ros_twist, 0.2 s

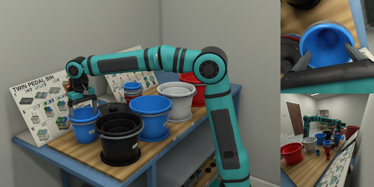R 702 225 138, 0 0 -100, 26 96 0, 102. Camera -248 1043 722, 56 -74 -37, -80 -59 -4

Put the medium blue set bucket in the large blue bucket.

twist: {linear: {x: -0.015, y: -0.013, z: 0.142}, angular: {x: 0.00, y: 0.00, z: 0.00}}
gripper: {position: 0.107}
